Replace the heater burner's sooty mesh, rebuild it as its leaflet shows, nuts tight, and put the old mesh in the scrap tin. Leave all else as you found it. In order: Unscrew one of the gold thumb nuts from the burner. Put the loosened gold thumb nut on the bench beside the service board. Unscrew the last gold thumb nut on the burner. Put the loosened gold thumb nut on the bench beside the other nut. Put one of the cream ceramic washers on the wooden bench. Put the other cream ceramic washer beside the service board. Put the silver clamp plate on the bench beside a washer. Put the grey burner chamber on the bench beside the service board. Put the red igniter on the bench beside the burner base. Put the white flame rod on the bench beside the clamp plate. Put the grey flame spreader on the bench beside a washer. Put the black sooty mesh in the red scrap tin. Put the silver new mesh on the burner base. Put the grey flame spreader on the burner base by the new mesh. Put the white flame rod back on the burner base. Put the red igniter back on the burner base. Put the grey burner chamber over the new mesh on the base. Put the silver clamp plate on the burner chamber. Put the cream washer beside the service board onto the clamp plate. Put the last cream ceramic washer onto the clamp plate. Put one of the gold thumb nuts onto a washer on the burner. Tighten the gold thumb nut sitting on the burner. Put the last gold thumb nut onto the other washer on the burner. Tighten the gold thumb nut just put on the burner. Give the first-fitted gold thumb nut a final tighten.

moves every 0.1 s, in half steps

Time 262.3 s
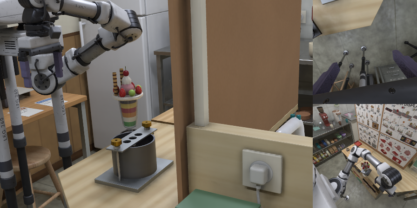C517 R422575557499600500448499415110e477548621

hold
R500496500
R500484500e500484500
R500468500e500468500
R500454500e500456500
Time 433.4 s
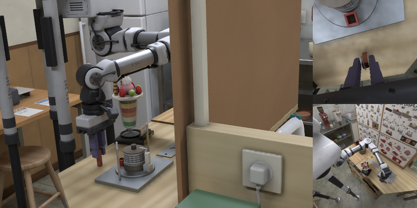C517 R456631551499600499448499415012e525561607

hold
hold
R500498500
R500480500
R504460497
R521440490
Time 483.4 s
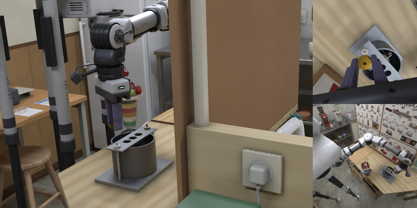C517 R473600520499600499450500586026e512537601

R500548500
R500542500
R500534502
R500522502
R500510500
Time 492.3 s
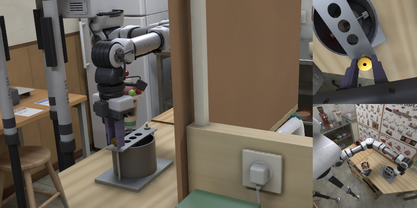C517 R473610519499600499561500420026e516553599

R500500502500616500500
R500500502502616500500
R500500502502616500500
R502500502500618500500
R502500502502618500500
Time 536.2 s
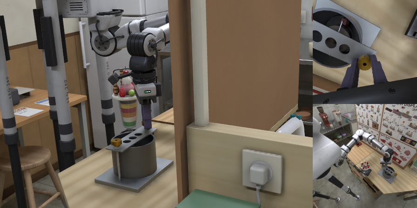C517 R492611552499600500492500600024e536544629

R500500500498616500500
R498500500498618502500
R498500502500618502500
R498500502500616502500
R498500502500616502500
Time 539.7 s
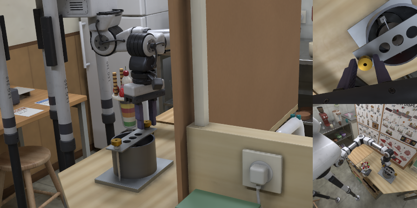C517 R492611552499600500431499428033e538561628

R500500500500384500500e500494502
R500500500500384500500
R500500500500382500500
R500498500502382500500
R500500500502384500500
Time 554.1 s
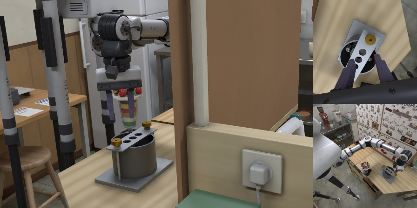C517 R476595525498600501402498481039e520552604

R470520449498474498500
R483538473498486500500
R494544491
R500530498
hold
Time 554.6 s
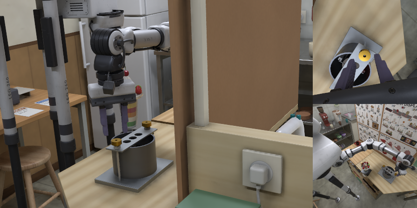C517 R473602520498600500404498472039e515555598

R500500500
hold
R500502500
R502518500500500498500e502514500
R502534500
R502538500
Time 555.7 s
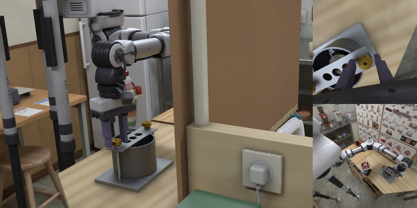C517 R473610520499600500435499424039e516559599

R500500500500392500500
R500500500500392500500
R500500500500392500500
R500500500500400500500
R500500500498436500500
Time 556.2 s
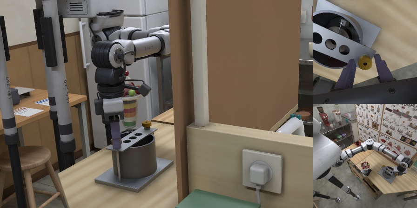C517 R473610520499600500521500402039e516557599

hold
R500500500500496500500
R500500500500500500461
hold
hold
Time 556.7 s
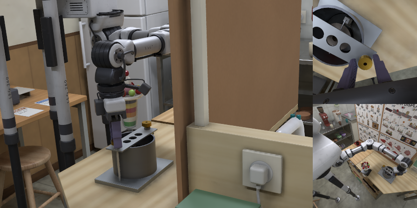C517 R473610519499600499525499403027e516557599

hold
hold
hold
R500500502502508500500
R500500502502546500500
R500500502502590500500e500512498
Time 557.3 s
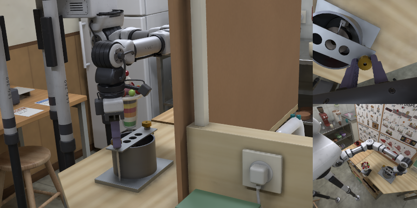C517 R473610519499600499505499400026e516557599

R498500502500614500500
R498500502502620500500
R498500502502620500500
R500500502502620500500
R500500502502620500500
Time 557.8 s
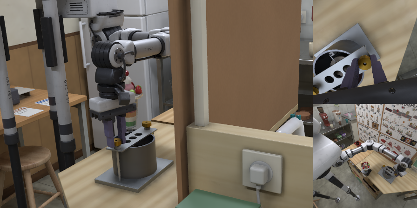C517 R473610519499600499417499444025e516559599

R500500502500614500500
R500500502500576500500
R500500500500532500500
hold
hold
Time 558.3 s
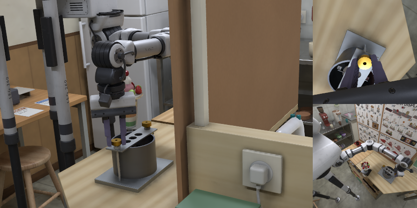C517 R473610520499600499401499485026e516559599

hold
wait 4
R500500498500542500500
R500500498500578500500
R500500500500564498500
hold
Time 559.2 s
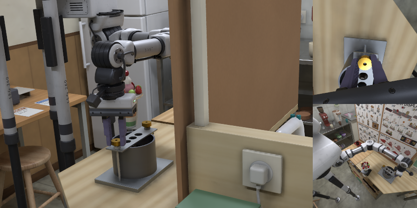C517 R473610519499600499402500521025e516559598

R500500502500508500500
hold
R500500500500504500514
hold
hold
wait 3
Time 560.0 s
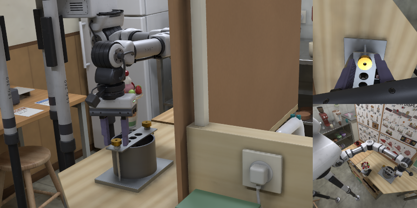C517 R473610519499600499403499523039e516559598

R500496500
R500480500
R498462502500500500521
R499450504
R498444513
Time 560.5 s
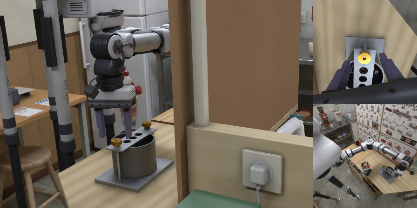C517 R473604520499600499403500523060e516556599

R493440528e508476511
R489434541
R487436549
R489438549
R489450541
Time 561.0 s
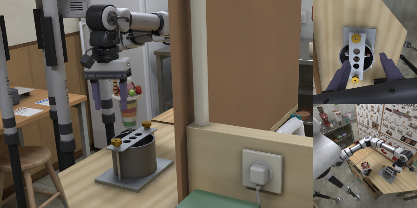C517 R470588530499600499403500523060e519549603

R493464530e507474515
R495482515e502478510
hold
hold
hold
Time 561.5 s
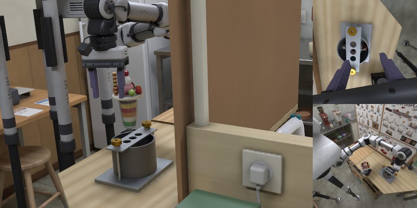C517 R469583534499600499403500523060e520544606

hold
hold
hold
hold
hold
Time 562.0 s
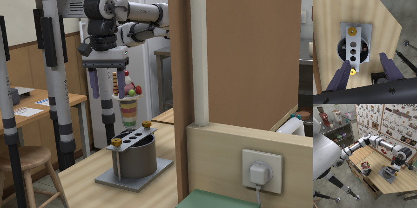C517 R469583534499600499403500523060e520544606

hold
hold
hold
hold
hold
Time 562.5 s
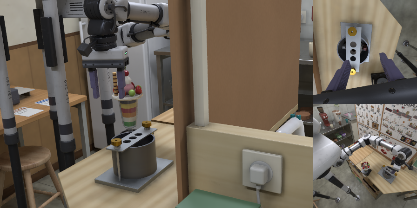C517 R469583534499600499403500523060e520544606

done
